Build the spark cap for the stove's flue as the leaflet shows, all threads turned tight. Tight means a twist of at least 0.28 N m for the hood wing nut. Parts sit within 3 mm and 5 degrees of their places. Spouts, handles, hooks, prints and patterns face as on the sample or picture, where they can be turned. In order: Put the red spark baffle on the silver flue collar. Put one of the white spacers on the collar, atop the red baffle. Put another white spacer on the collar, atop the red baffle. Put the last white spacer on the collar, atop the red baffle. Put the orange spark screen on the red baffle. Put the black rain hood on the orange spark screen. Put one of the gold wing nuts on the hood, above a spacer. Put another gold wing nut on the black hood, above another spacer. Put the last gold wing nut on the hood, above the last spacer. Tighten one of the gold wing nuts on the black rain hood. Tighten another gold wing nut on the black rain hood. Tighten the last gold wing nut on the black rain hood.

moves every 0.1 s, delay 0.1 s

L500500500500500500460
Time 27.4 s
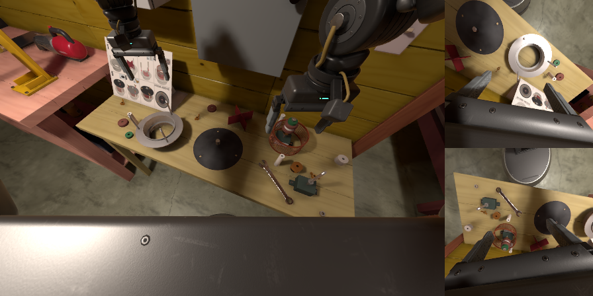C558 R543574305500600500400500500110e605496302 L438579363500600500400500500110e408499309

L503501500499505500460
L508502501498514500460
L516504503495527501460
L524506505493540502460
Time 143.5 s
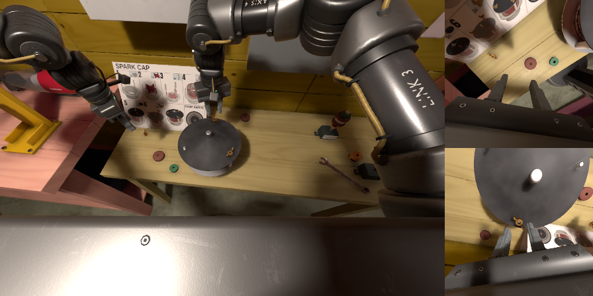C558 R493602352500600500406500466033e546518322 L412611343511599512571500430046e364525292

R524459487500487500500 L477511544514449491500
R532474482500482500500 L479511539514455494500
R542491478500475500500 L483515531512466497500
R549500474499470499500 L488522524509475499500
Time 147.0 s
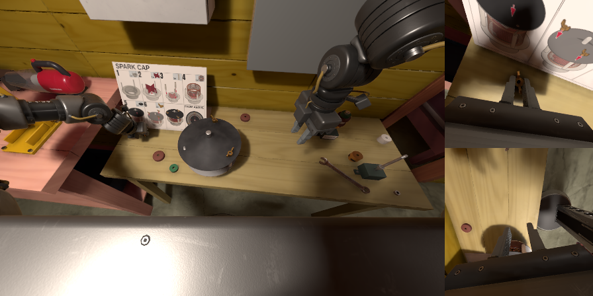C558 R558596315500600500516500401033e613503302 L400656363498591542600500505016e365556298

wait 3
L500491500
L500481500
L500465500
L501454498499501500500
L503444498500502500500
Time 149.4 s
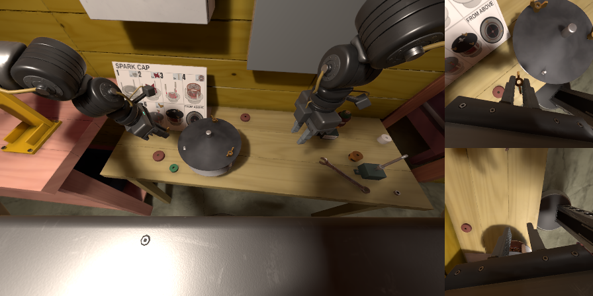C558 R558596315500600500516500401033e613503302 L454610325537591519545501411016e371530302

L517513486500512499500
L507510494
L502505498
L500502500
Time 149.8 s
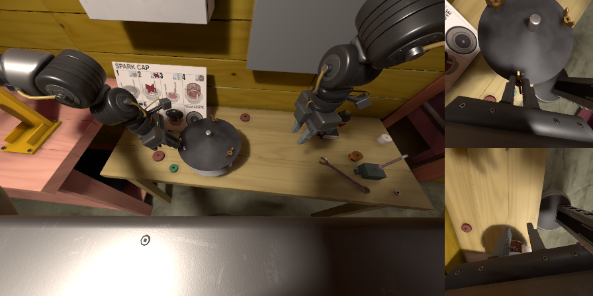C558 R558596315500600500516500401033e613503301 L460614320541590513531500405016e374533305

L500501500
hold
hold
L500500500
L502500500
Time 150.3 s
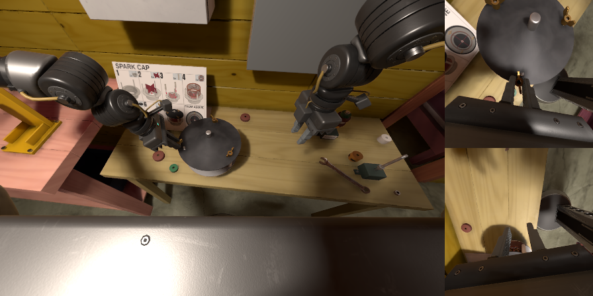C558 R558596315500600500516500401033e613503301 L460614320541590513531500405016e374533305

L505500500
L506501500
L506501500
L505501499
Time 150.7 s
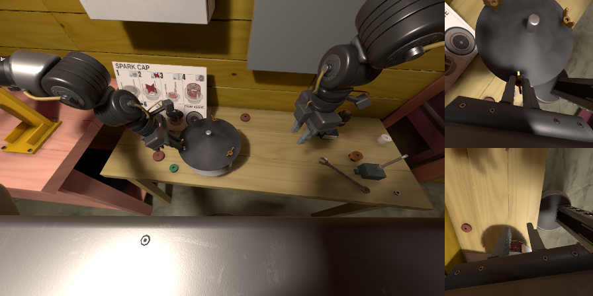C558 R558596315500600500516500401033e613503301 L462614320540590513531500405016e376533307

L505500499
L505501499
L506502500
L505503500
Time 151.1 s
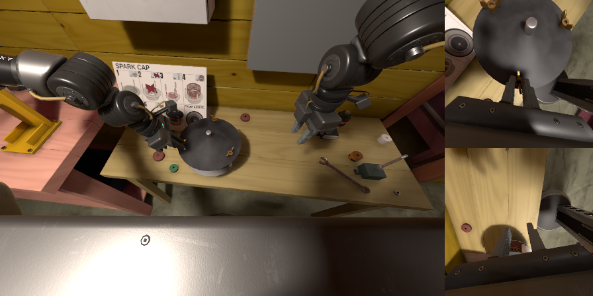C558 R558596315500600500516500401033e613503302 L464615320540590513531500405016e378533308

L503503500e506498503
L501504500
L500505500
L500506499
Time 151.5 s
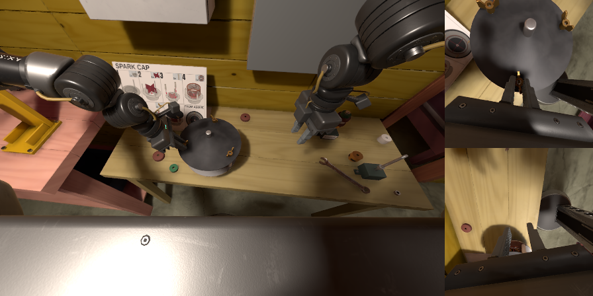C558 R558596315500600500516500401033e613503301 L465616320540590513531500405016e379533309

L500499500
L500496500
hold
hold
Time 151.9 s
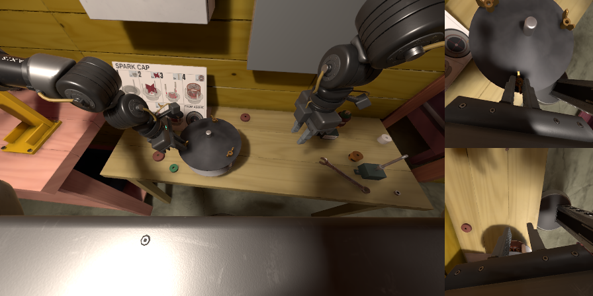C558 R558596315500600500516500401033e613503301 L465616320541590513531500405016e379533309

hold
hold
hold
L499500499
L499501499
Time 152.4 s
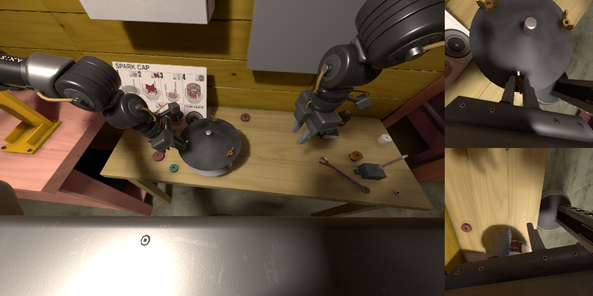C558 R558596315500600500516500401033e613503301 L465616319541590513531500405016e379533309

hold
L500501499
L501500499
L502500499
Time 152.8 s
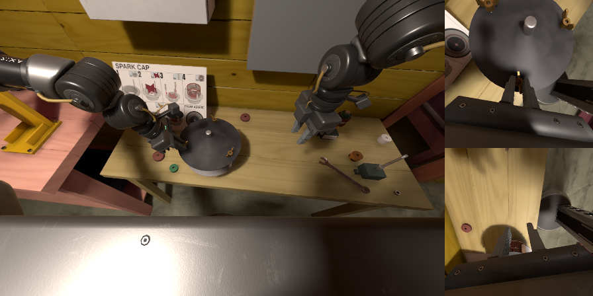C558 R558596315500600500516500401033e613503301 L465617319541590513531500405016e379534309

L502500500
L502499501
L501499502
hold
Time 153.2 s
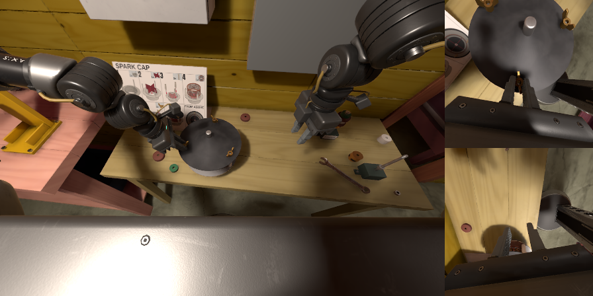C558 R558596315500600500516500401033e614503301 L466617320540591513531500405016e380533310

L500500502500500500500
L499500502
L498500501
L499501501
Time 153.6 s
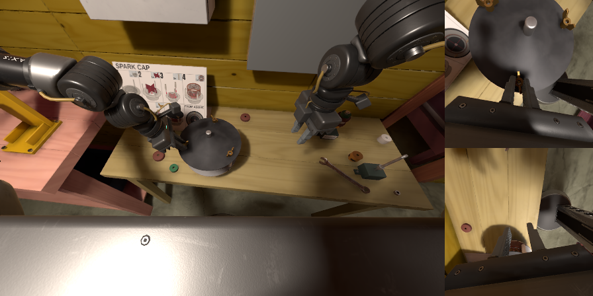C558 R558596315500600500516500401033e613503302 L465617320540591513531500405016e379534310

L500503500
L501504500500500500518
hold
L500501500
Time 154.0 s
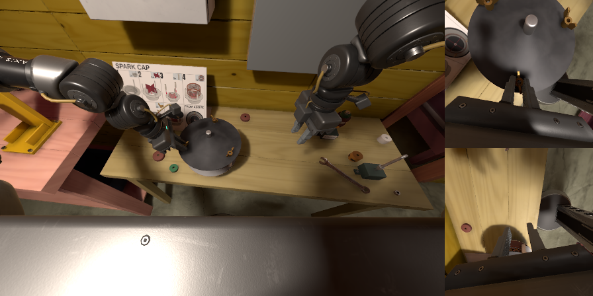C558 R558596315500600500516500401033e613503301 L465618320540591513531500405017e379535310

hold
hold
hold
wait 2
R495504502500495506492 L500492499
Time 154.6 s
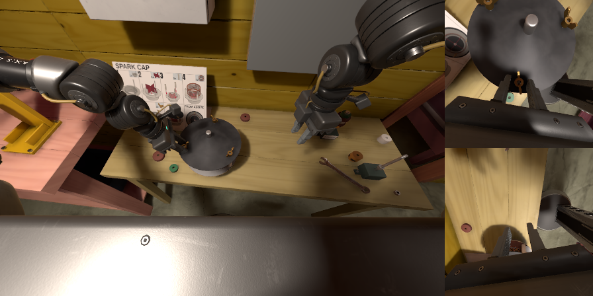C558 R558596315500600500516500401033e613503301 L465618320540591513531500405034e379535310

R489509504501488513500 L500484499500500500508
R483514507502482520500 L500477500500497502500
R479517509504477525500 L499475501499491504500
R477518510506476528500 L496482501496478509500e528463507
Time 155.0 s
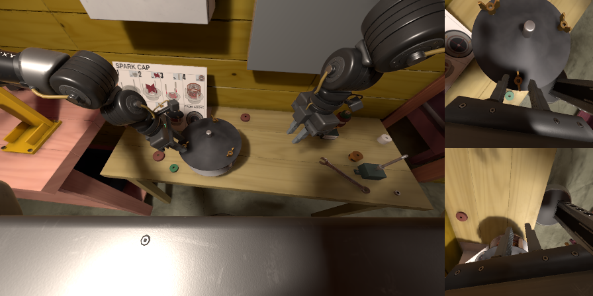C558 R553600317481598500533506406025e625514300 L465611320539591514533500406042e381527309

R476518510509476529500 L493492500492465513500e545460514
R476517510512477530500 L491498495489454514500e555459515
R478516510514478529500 L490500490487449513500e552466511
R478515510516479529500 L490500487485447510500e540476506
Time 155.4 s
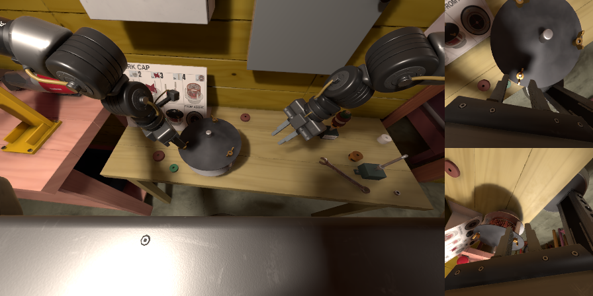C558 R542608322442581499555538425025e637534295 L461608318512598515580499440042e398512314

R476515510517481529500 L490502486485449508500
R476514510519483529500 L492506489488460505500
R477514510521485529500e504543496 L495509493491474502500
R479514510522487530500 L498507497495487500500
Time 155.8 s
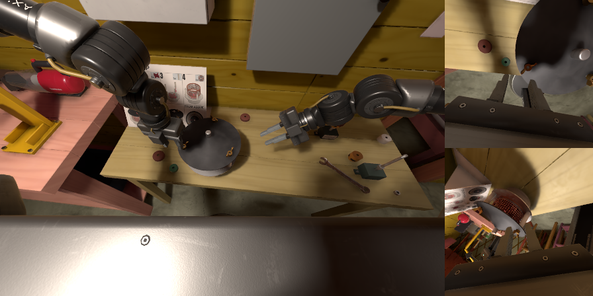C558 R534613325418557498550570449025e641552293 L459610314500600503599500488042e405511316

R480514510523490529500 L499504499
R480514510524492529500
R481512509525494529500 L500501499
R484511507521496525500
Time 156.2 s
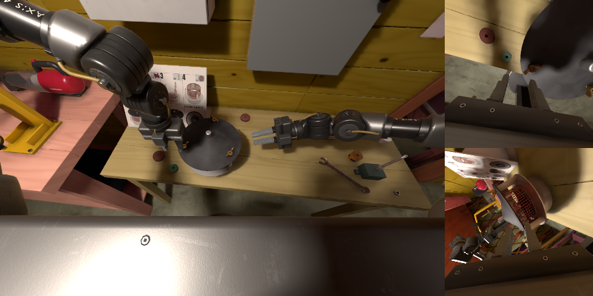C558 R527618329403523498523595480025e637571295 L458611313500600500600500496042e405512316

R488508506517498520500
R492504503510500511500 L500500500
R495502501
R498500500500500501500
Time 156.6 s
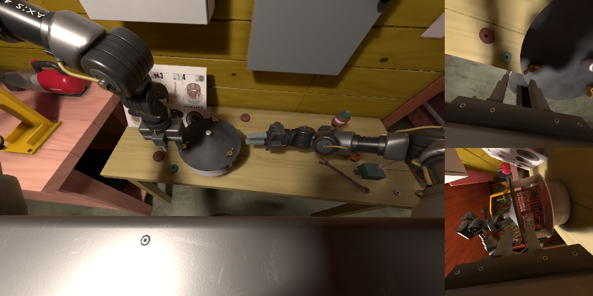C558 R522621331400501498501600500025e633581295 L459611313500600500600500495042e405512316

hold
hold
hold
R493499498 L500508499
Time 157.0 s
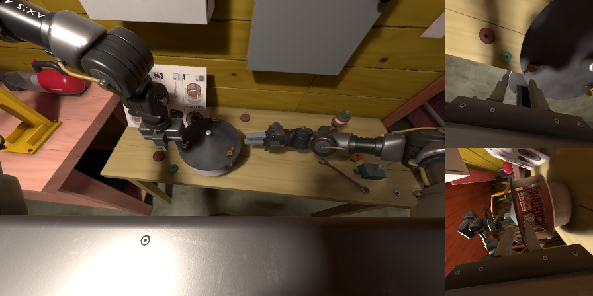C558 R522621331400500497500600500025e632582296 L459611313500600500600500495042e405512316

R486499497 L500515499
R482500497 L500519499
R483500499 L499517500
R485500499 L500511500
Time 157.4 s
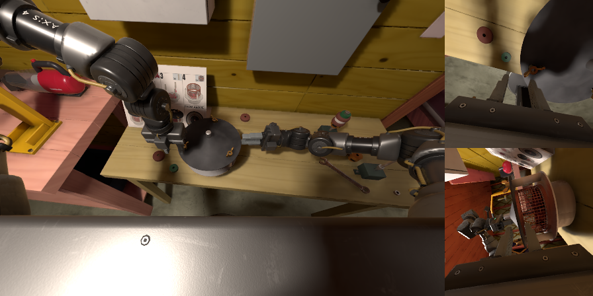C558 R517621330400500497500600500025e630583298 L459617313500600500600500495042e406518319

R487500499e492501508
R492500499
L500500500
hold
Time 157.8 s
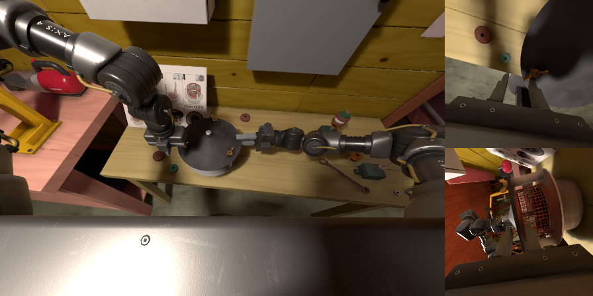C558 R513621330400500497500600500025e628583300 L459619313500600500600500495042e406518319

R500500500500500500474
hold
hold
hold
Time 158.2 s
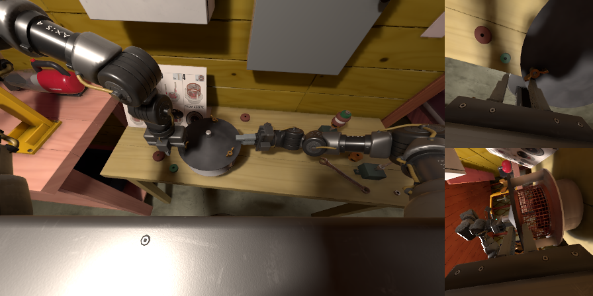C558 R513621330400500497500600500002e627583300 L459619313500600500600500495042e406518319

hold
hold
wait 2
L495500500
L490500501
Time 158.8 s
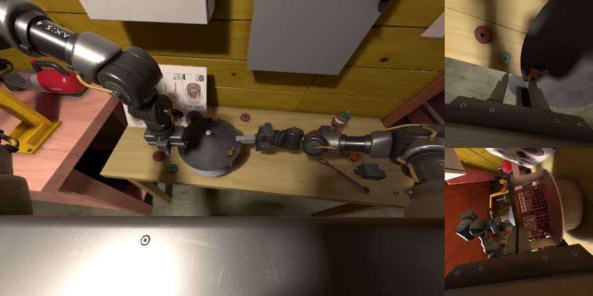C558 R513621330400500497500600500002e627583300 L458619313500600500600500495042e405519319

L486500505
L485500510
L489500516
L495500521e497499498
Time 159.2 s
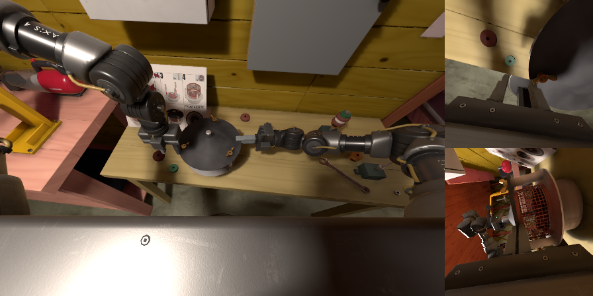C558 R513621330400500497501600500002e628583300 L453619317500600500600500495042e400519317

L500500523
L504500522
L510500518
L516500512
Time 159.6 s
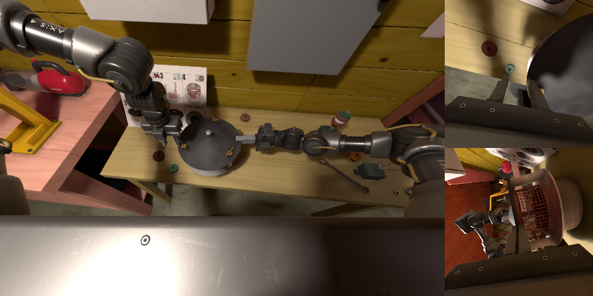C558 R513621330400501498501600500002e628583300 L454619325500600500600500495042e401520318

L521500505
L522499499
L519499492
L514499485
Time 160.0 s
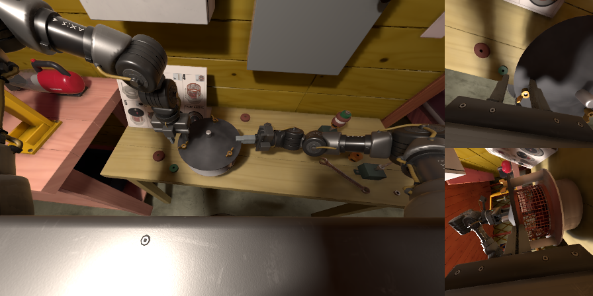C558 R513621330400501498501600500002e627583300 L462619324500600500600500495042e408520320

L507500480
L503500477500500500500
L498500477
L493500479
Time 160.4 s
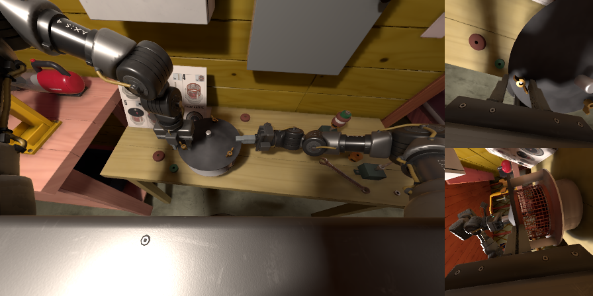C558 R513621330400501497501600500002e627583300 L464619317500600500600500495042e411519321

L486500486e489496495
L480500492
L478500499
L479500505
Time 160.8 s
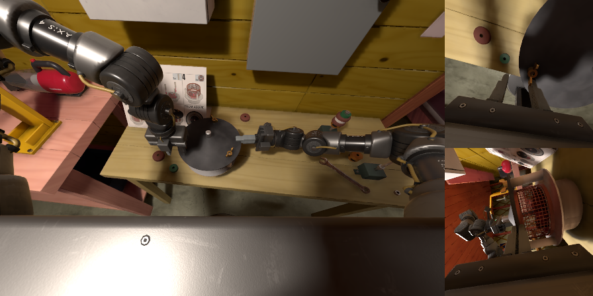C558 R513621330400500497501600500002e627583300 L457619313500600500600500495042e405518319

L483500512
L490500518
L496500522
L501500522
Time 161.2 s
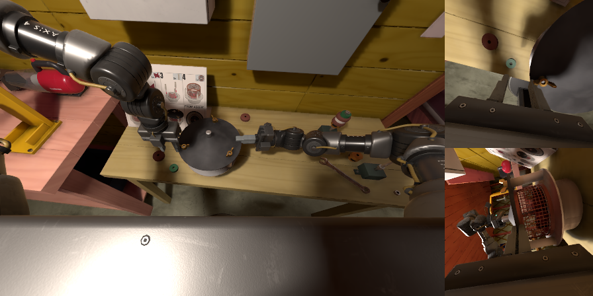C558 R513621330400501498501600500002e628583300 L453619319500600500600500495042e400520317

L506500521
L512500518
L518499511
L521499503
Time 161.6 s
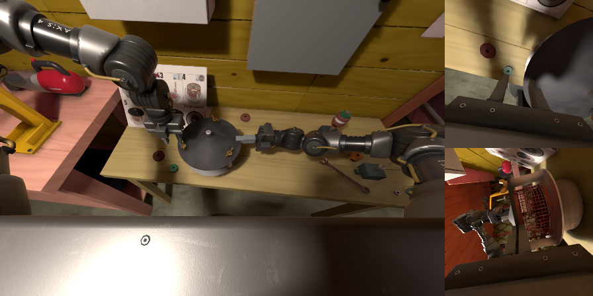C558 R513621330400501498501600500002e628583300 L457619326500600500600500495041e404520319

L521499496
L519500490e518495504
L513500483e513495502
L505500479
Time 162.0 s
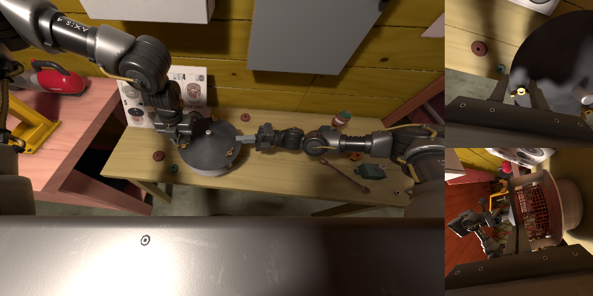C558 R513621330400501497501600500002e627583300 L463619323500600500600500496041e410519321

L500499477
L496499477
L490500481
L484500487
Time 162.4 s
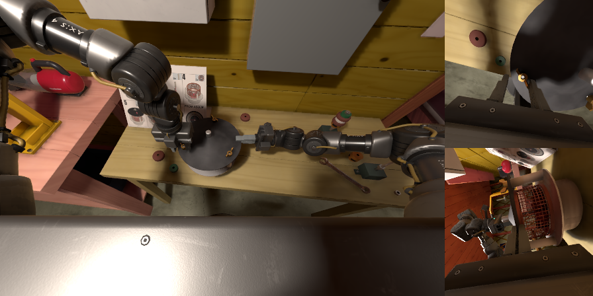C558 R513621330400501497501600500002e627583300 L462618315500600500600500495042e409518320

L480500494
L479500500
L481500508
L485500514
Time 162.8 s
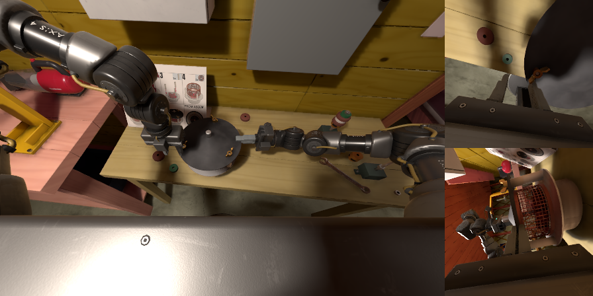C558 R513621330400500497501600500002e628583300 L455618314500600500600500495042e402519318

L491500520
L497500522
L502500522
L507500521e509499504
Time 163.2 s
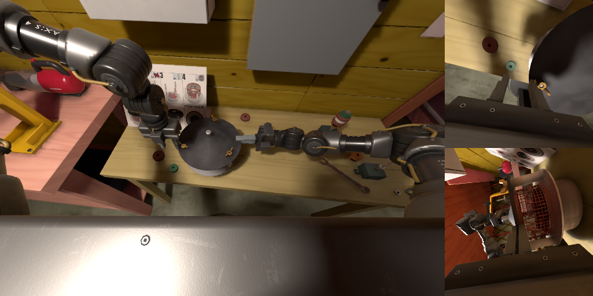C558 R513621330400501498501600500002e628583300 L453619322500600500600500495042e399520317

L514500515e516497506
L519500508
L522500500
L521499495
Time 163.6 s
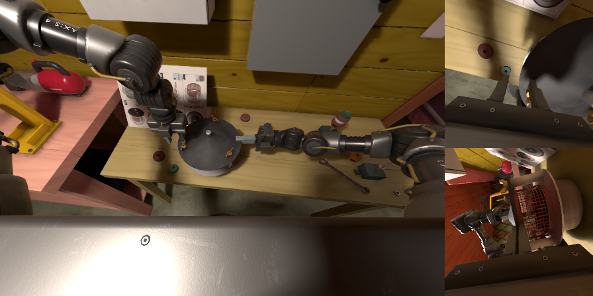C558 R513621330400501498501600500002e628584300 L459619326500600500600500495041e406520320

L517499488
L510500482
L504500478
L500500477
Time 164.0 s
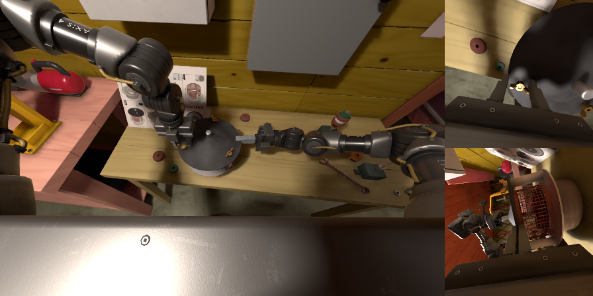C558 R513621330400501497501600500002e627583300 L464619320500600500600500495042e410520321

L494500479
L489500483
L483500489
L479500496
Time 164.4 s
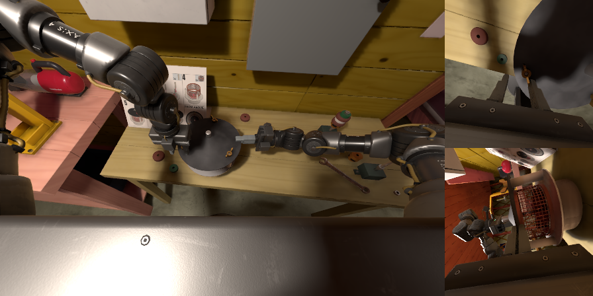C558 R513621330400500497500600500002e627583300 L460619313500600500600500495042e407520320

L478500503
L481500509e481499492
L487500515
L494499520
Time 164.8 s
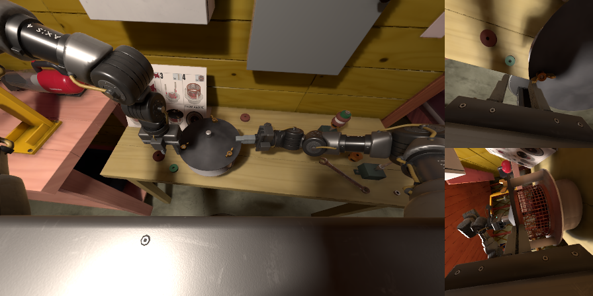C558 R513621330400500497501600500002e628583300 L453619316500600500600500495042e400520317

L500499523
L504500522
L510500519
L515500513
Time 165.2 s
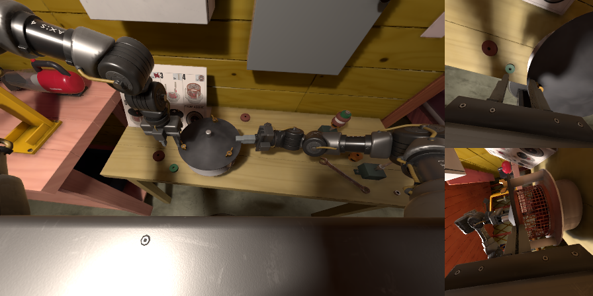C558 R513621330400501498501600500002e628583300 L454619324500600500600500495042e401521318

L520499506
L521500500
L519500492
L513500485
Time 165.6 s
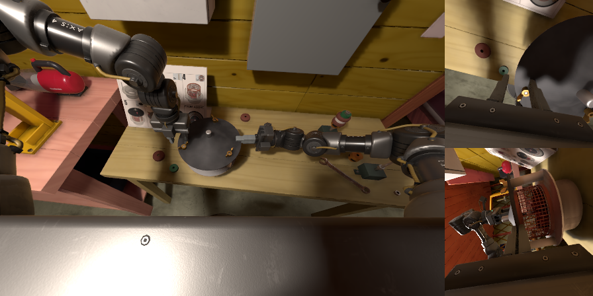C558 R513621330400501498501600500002e628583300 L461619325500600500600500495041e408521321

L506500482
L501500485e503496499
L499500490
hold
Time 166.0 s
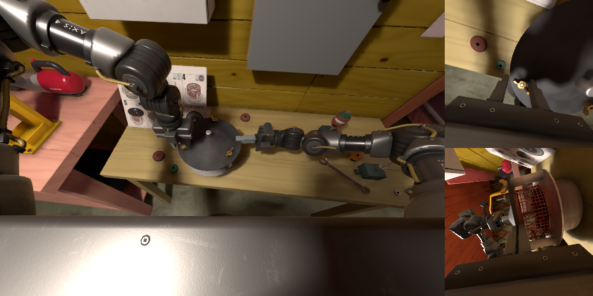C558 R513621330400501497501600500002e628583300 L463619320500600500600500496042e409519321

hold
hold
L504499499
L508499499500500500460
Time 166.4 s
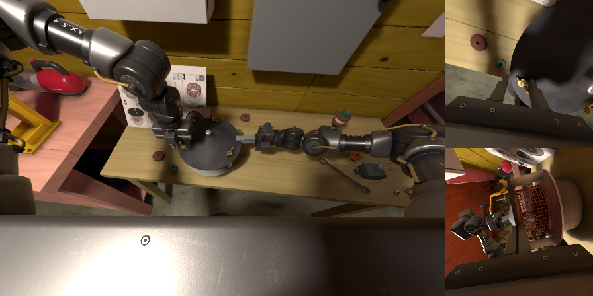C558 R513621330400501497501600500002e628583300 L463619319500600500600500496042e410519321

L507500499500500500460
L503500500500500500460
L500500500500500500471
hold
